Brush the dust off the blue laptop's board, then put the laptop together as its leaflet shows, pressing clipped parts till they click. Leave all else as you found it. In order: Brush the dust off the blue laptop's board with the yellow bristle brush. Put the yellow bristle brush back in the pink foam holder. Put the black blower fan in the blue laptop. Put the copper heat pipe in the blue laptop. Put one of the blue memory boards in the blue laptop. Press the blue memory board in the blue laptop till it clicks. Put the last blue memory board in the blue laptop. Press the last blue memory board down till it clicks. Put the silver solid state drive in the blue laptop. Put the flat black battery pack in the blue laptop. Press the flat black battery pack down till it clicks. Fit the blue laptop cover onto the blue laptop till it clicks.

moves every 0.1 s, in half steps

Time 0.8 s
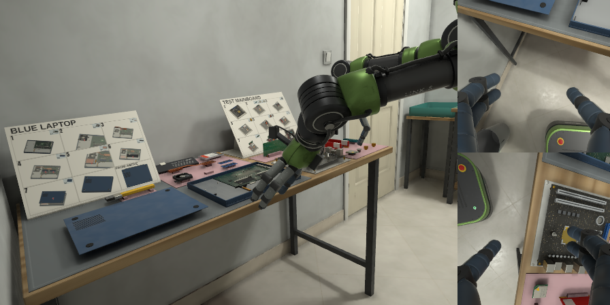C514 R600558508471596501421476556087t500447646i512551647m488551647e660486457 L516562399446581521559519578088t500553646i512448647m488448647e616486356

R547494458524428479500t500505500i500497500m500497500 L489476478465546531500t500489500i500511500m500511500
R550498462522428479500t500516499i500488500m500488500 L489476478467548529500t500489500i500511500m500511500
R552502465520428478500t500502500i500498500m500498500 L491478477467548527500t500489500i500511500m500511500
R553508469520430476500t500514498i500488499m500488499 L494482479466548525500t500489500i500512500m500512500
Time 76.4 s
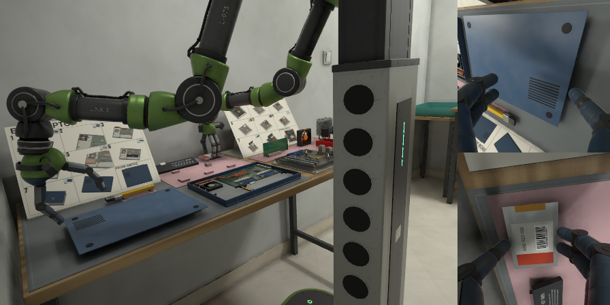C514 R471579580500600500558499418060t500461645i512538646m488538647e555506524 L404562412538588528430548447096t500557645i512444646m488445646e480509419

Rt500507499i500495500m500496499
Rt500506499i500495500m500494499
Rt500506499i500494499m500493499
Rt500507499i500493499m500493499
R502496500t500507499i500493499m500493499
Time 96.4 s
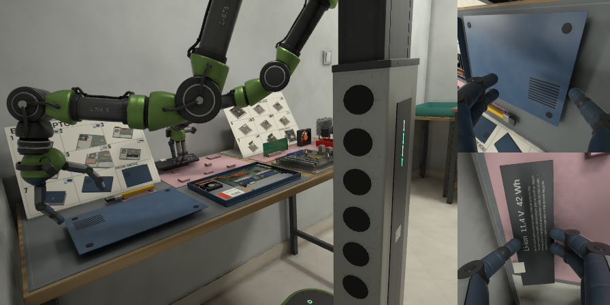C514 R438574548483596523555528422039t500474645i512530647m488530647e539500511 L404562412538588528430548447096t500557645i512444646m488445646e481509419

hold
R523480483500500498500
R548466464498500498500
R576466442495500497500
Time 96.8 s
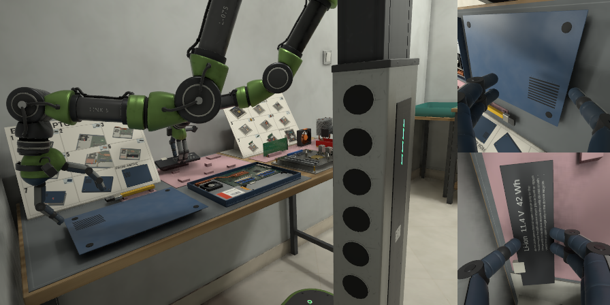C514 R440572546484596522555527421039t500474645i512530647m488530647e543503509 L404562412538588528430548447096t500557645i512444646m488445646e481509419

R596480430493500495500
R605492422491500494500
R607498420491500494500
R606498418491498494500
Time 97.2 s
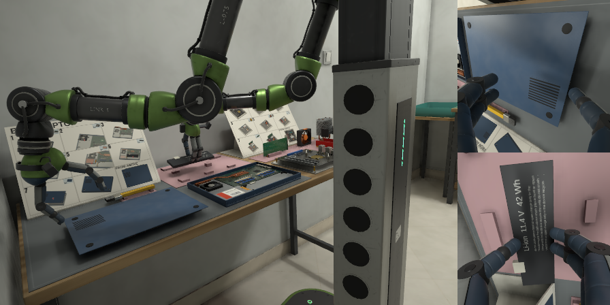C514 R457569533486598518556522420039t500474645i512530647m488530647e561511505 L404562412538588528430548447096t500557645i512444646m488445646e481509419

R606498418493498493500
R608498418492498491500
R608498418492500491500
R609498420491500494500
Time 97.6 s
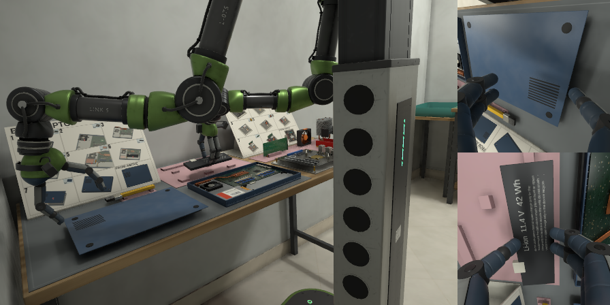C514 R475569519490599513558516420039t500474645i512530647m488530647e577514503 L404562412538588528430548447096t500557645i512444646m488445646e480509419

R606500418491500494500
R606500418491500494500
R606500418490500492500
R609498420490500492500
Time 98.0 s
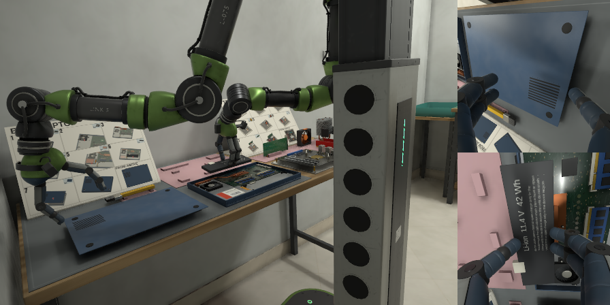C514 R493569505494599508558510419039t500474645i512530647m488530647e592515504 L404562412538588528430548447096t500557645i512444646m488445646e480509419

R609498420491500494500
R608500418491500494500
R606500418491498494500
R607500420490498492500
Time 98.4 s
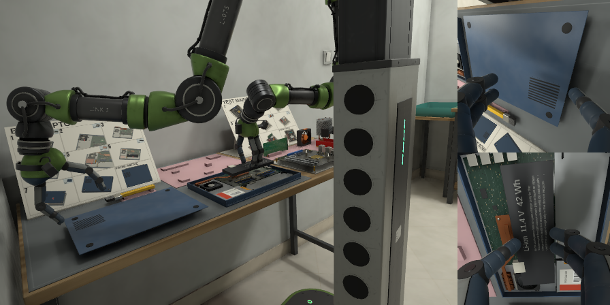C514 R512569491497600503559504419039t500474645i512530647m488530647e603514510 L404562412538588528430548447096t500557645i512444646m488445646e480509419

R601504423490500492500
R575522445
R544538467
R520536488
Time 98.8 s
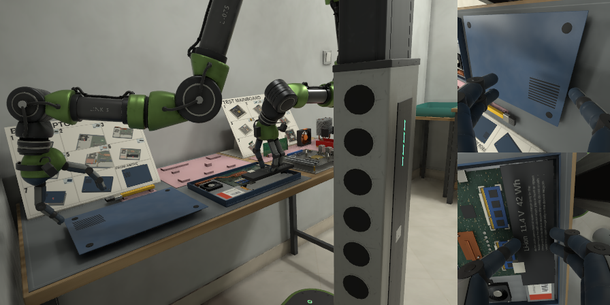C514 R526572481500600500559499419039t500474645i512530647m488530647e607513516 L404562412538588528430548447096t500557645i512444646m488445646e480509419

hold
hold
hold
hold
R502504498503498506500
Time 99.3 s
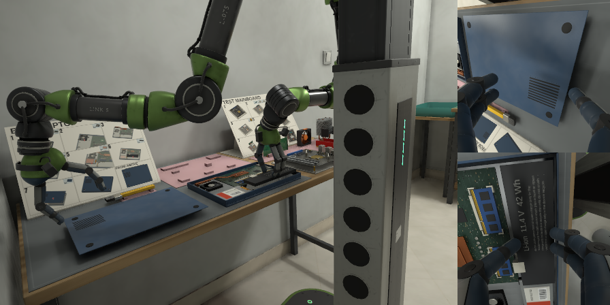C514 R526574480501600499559499419039t500474645i512530647m488530647e607513516 L404562412538588528430548447096t500557645i512444646m488445646e480509419

R502510498506498509500
R504514497506498509500
R504512499
R504508501
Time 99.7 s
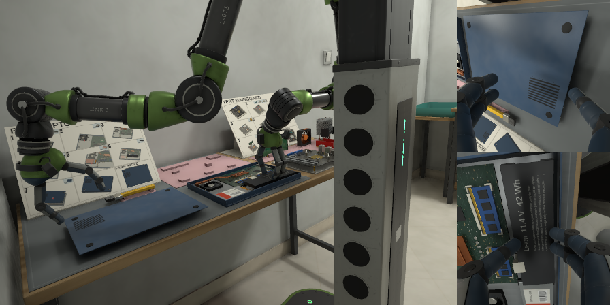C514 R526577480497600502560504420039t500474645i512530647m488530647e607513517 L404562412538588528430548447096t500557645i512444646m488445646e480509419

hold
R504502501502500498500
hold
R504502499502500498500
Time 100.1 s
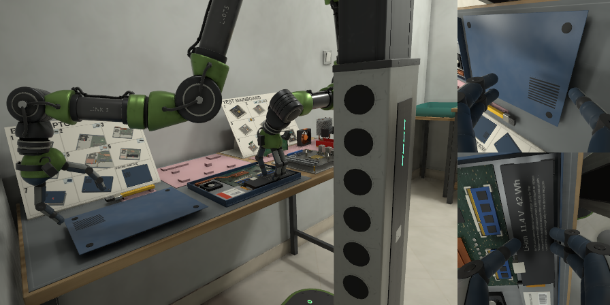C514 R526577480497600502560504420039t500474645i512530647m488530647e607513517 L404562412538588528430548447096t500557645i512444646m488445646e480509419

R502502498
R502502500495500495500
R500504500490500492500
hold
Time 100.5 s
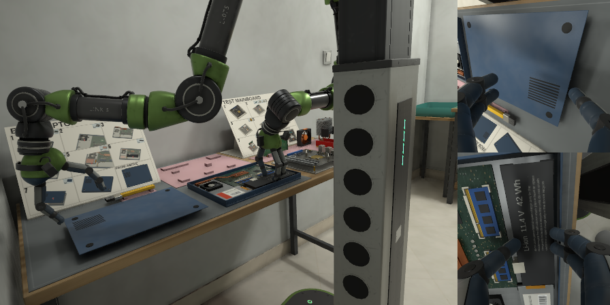C514 R526578480500600500560500420039t500474645i512530647m488530647e607513516 L404562412538588528430548447096t500557645i512444646m488445646e480509419

R500502500
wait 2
Rt500528488m500476492
Rt500521492i500482495m500482495
Rt500506498i500493498m500492498
Rt500496500i500500499m500500499
Rt500495500i500501499m500501499
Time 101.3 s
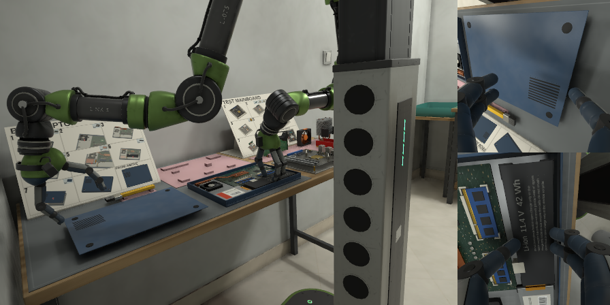C514 R526578481502600498560498420039t500473645i512529647m488529647e607513516 L404562412538588528430548447096t500557645i512444646m488445646e480509419

Rt500494501
Rt500496500
Rt500499500
hold
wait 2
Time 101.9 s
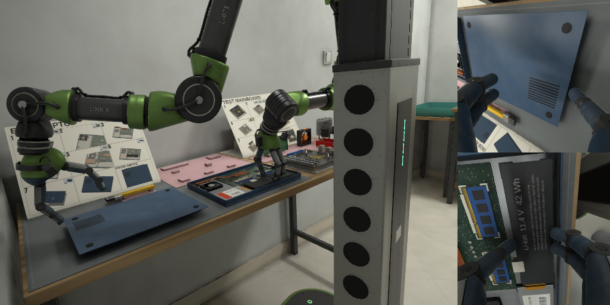C514 R526578480502600498560498420045t500468645i512531646m488530646e607513516 L404562412538588528430548447096t500557645i512444646m488445646e480509419

R504490501
R502482502500500502500
R496480511507500507500
R488486521517500513500
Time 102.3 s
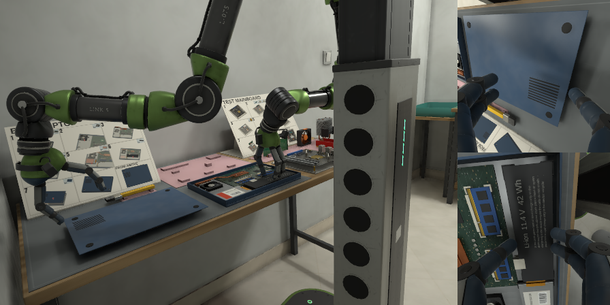C514 R526576481500600499560499420045t500468645i512531646m488530646e607513516 L404562412538588528430548447096t500557645i512444646m488445646e480509419

R483492530524500518500
R481496530524500520500
R488502523519500513500
R496510511
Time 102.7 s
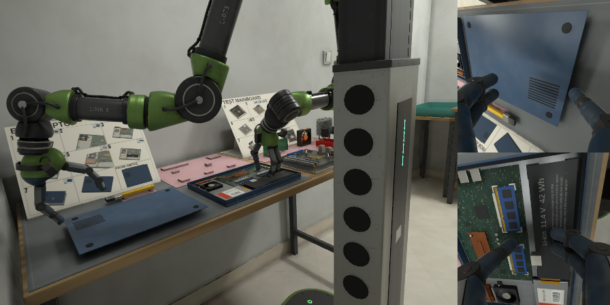C514 R522575486491599512559515421045t500468645i512531646m488530646e607513517 L404562412538588528430548447096t500557645i512444646m488445646e480509419

R502516502
R504518499500500502500
R504514499
R504506499i500500501
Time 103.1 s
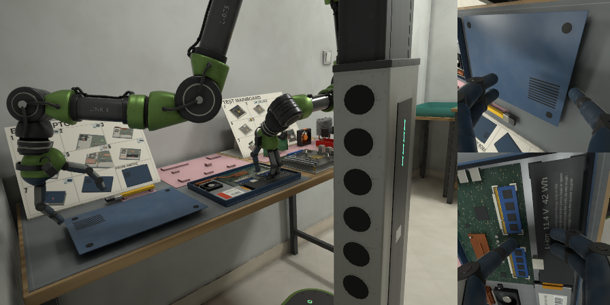C514 R522577486490599514559517421045t500468645i512530646m488530646e606513517 L404562412538588528430548447096t500557645i512444646m488445646e480509419

R506488497m500501501
R509468492
R515454483i500501501m500501501
R520450476
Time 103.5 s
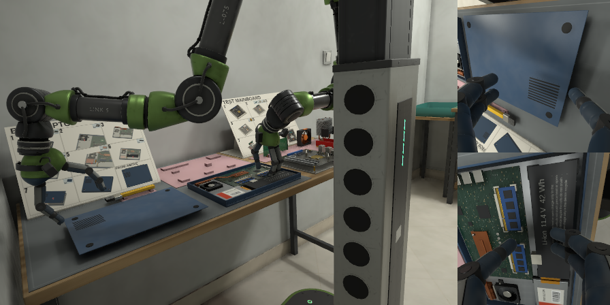C514 R523573485490599514559517421045t500468645i512530647m488531647e606513517 L404562412538588528430548447096t500557645i512444646m488445646e480509419

R517466480
R510482490
hold
hold
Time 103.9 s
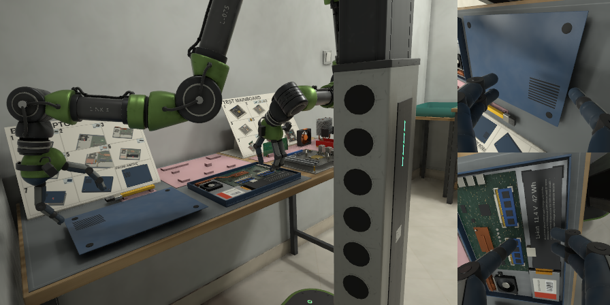C514 R525569483490598514559517421045t500468645i512531647m488531647e606513518 L404562412538588528430548447096t500557645i512444646m488445646e480509419

hold
R480502469478514512500t500492500i500508500m500508500
R456502439458528523500t500483500i500517500m500516500
R435498419443540532500t500476500i500524500m500524500
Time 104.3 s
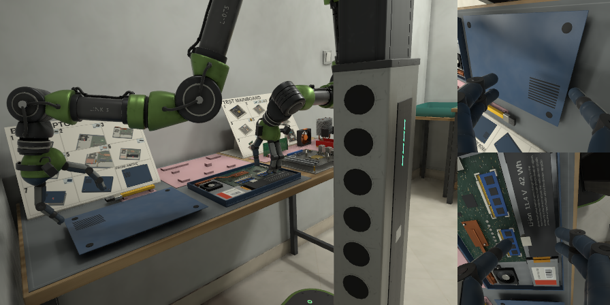C514 R520570476483598501550509414066t500458646i512541647m488540647e605513517 L404562412538588528430548447096t500557645i512444646m488445646e480509419

R431490418439544532500
R430480422437548531500
R431470428436548529500
R430462436436550527500i500502499
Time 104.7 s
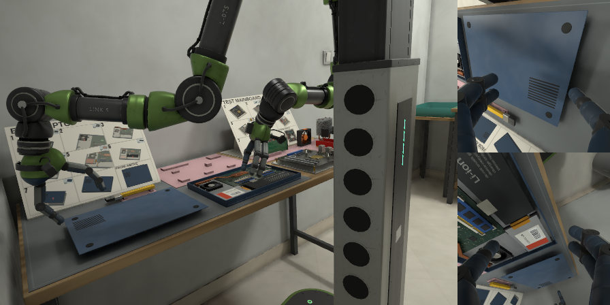C514 R507566462462589473524481405094t500443645i512555647m488555647e602514513 L404562412538588528430548447096t500557645i512444646m488445646e480509419

R430458442438552524500
R431456450437554521500
R431456459438554518500
R432456466438556516500
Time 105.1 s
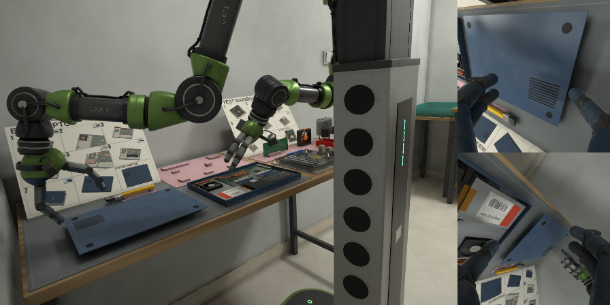C514 R494558453441570459499448414095t500443645i512556646m488555647e598515510 L404562412538588528430548447096t500557645i512444646m488445646e480509419

R436458474440556514500
R437460482439558512500
R439464490441558510500
R442468497440558508500
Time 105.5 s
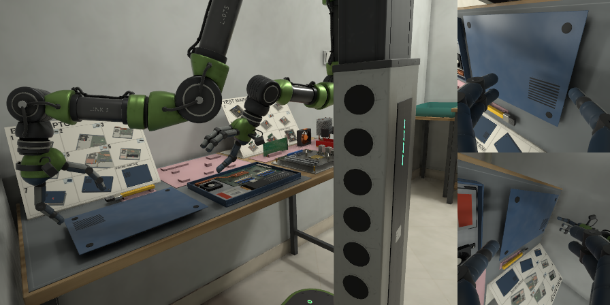C514 R482551450423551461477421443095t500443645i512556646m488555647e595515507 L404562412538588528430548447096t500557645i512444646m488445646e480509419

R444472503442558505500
R449478508441558501500
R450484514441560499500
R454488517441560499500
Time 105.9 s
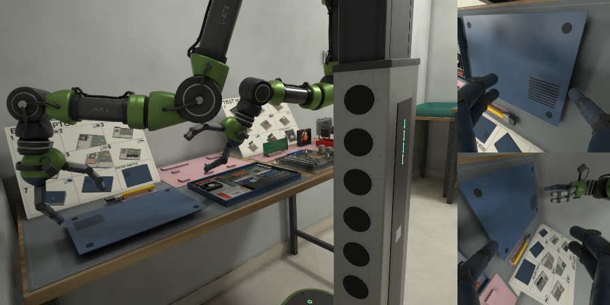C514 R472548451411539475464408484095t500443645i512556646m488555647e592515505 L404562412538588528430548447096t500557645i512444646m488445646e480509419

R459494520440560497500
R461500522440558495500
R464506523440558493500
R468512525441558491500
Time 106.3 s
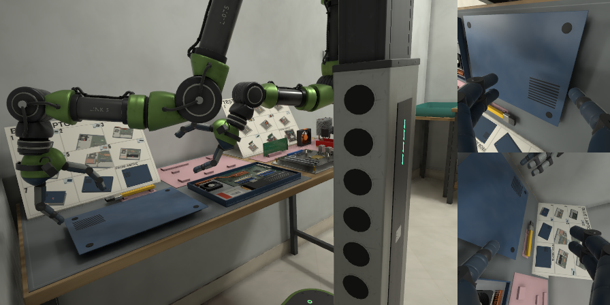C514 R466548455407536492463410525095t500443645i512556646m488555647e588515503 L404562412538588528430548447096t500557645i512444646m488445646e480509419

R474518523441558489500
R478522521440556487500
R481526518440556485500
R483528518440556483500
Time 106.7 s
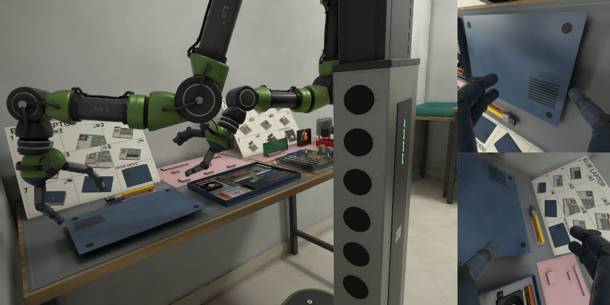C514 R461552459412545512475432569095t500443645i512556646m488555647e585515502 L404562412538588528430548447096t500557645i512444646m488445646e480509419

R485532515440554483500
R488536511437554482500
R489536506437552482500
R490536502437552480500
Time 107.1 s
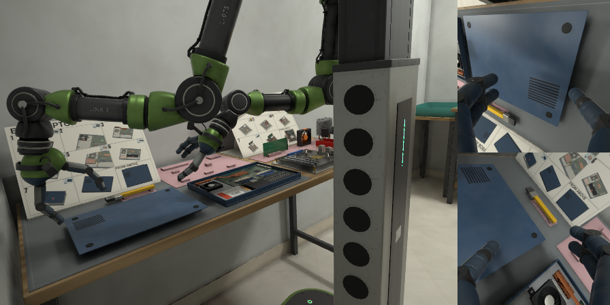C514 R458559461423561519496465594095t500443645i512556646m488556647e581515500 L404562412538588528430548447096t500557645i512444646m488445646e480509419

R493536495439550477500
R494526491437550478500
R493514487437548478500
R495502483436548476500
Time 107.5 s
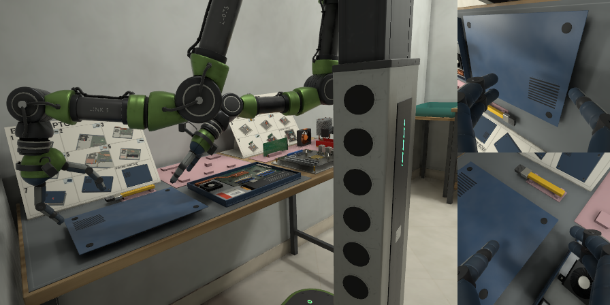C514 R457564460438577514522501597095t500443645i512556646m488556647e577514499 L404562412538588528430548447096t500557645i512444646m488445646e480509419

R492490479436546476500
R491486475434546476500
R491486473434544474500
R488488470432542475500
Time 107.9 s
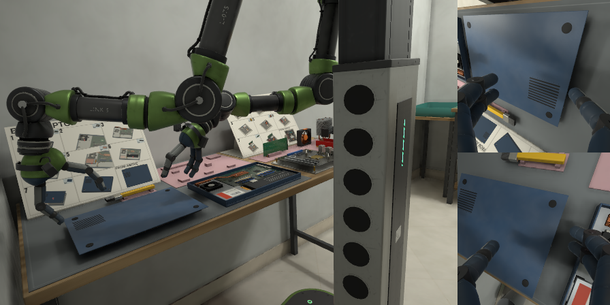C514 R456562455453588496550530581095t500443645i512556646m488556647e573514498 L404562412538588528430548447096t500557645i512444646m488445646e480509419

R484490471434540474500
R486498472441536479500
R489504476452528483500
R495506485469518490500
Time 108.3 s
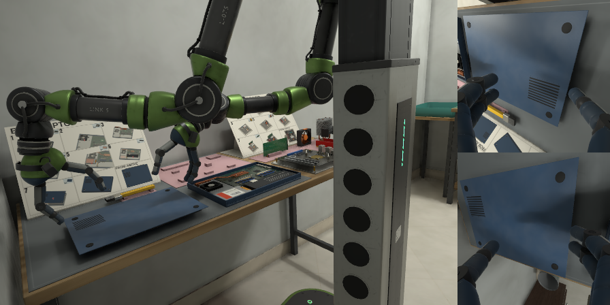C514 R453562450462589474569546556095t500443645i512556646m488556647e570513498 L404562412538588528430548447096t500557645i512444646m488445646e480509419

hold
hold
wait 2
R502498500
R502512502 L503512504
